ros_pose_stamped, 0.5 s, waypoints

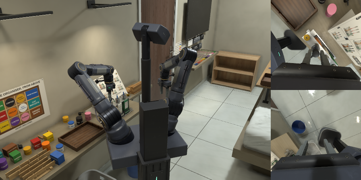R 402 -279 198, -1 0 -100, -94 -34 1, 55. L 439 147 210, -1 0 -100, 100 -9 -1, 29. Base. Camera -1138 338 982, 88 -22 -41, -25 -97 -2
right_pose: {position: {x: 0.4017, y: -0.2794, z: 0.1977}, orientation: {x: 0.817, y: -0.576, z: -0.003, w: 0.002}}
right_gripper: {position: 0.0548}
left_pose: {position: {x: 0.4391, y: 0.1471, z: 0.2105}, orientation: {x: -0.737, y: -0.676, z: 0.001, w: 0.003}}
left_gripper: {position: 0.0294}
base: {forward: 0.0000, left: 0.0000, turn_left: 0.000}

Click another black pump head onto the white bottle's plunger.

right_pose: {position: {x: 0.4017, y: -0.2795, z: 0.1978}, orientation: {x: 0.814, y: -0.581, z: 0.001, w: 0.000}}
left_pose: {position: {x: 0.4753, y: 0.1965, z: 0.2434}, orientation: {x: -0.876, y: -0.482, z: 0.002, w: 0.004}}
left_gripper: {position: 0.0432}
base: {forward: 0.0004, left: 0.0005, turn_left: 0.000}
